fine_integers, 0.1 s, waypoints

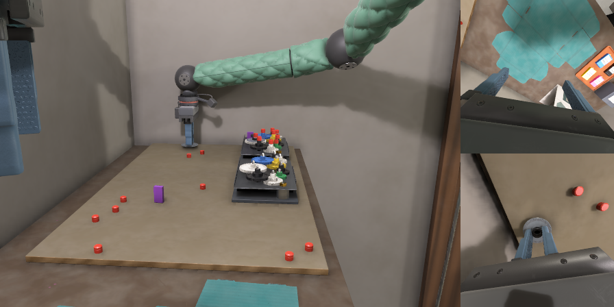R 363 -1008 837, 0 0 -100, 42 91 0, 20. L 740 -13 1093, 0 0 -100, 0 100 0, 110. Base. Camera 693 297 1153, -33 -91 -26, -94 34 0
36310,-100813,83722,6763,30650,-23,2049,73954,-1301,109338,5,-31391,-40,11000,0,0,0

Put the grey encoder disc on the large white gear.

36155,-99635,85155,6833,30628,50,49,73858,-1231,109409,12,-31404,-20,11000,22,4,3
